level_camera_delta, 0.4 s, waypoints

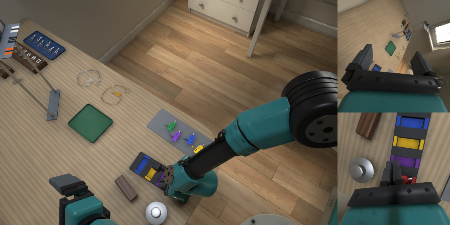R -56 836 190, -59 79 15, 24 -1 97, 3. L -229 463 66, -75 44 49, 13 -63 77, 94. Camera 878, -4 87 50, 100 5 0

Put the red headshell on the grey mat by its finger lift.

R465488643512502509497 L500500500
